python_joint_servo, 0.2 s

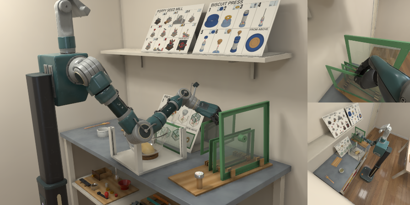R joints 26 20 -8 89 -24 -76 101, 667 -355 244, 65 -5 -76, 8 -99 14, 0, tips 16 38 124, 20 54 125, 4 53 124, -13 51 121, -27 55 110. Torso joints 908. Base. Camera -548 -1362 710, 60 76 -23, 77 -63 -5
arm.servo_j([0.447, 0.344, -0.147, 1.561, -0.423, -1.328, 1.764])
arm.gripper.move(0.000)
arm.move_thumb(0.016, 0.038, 0.124)
arm.move_index(0.020, 0.054, 0.125)
arm.move_middle(0.004, 0.053, 0.124)
arm.move_ring(-0.013, 0.051, 0.121)
arm.move_little(-0.027, 0.055, 0.110)
torso.move(0.908)
base.move(0.000, 0.000, 0.000)

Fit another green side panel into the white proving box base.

arm.servo_j([0.405, 0.398, -0.136, 1.699, -0.269, -1.309, 1.614])
arm.move_thumb(0.016, 0.046, 0.121)
arm.move_index(0.021, 0.050, 0.124)
arm.move_middle(0.004, 0.052, 0.124)
arm.move_ring(-0.013, 0.050, 0.121)
arm.move_little(-0.027, 0.054, 0.110)
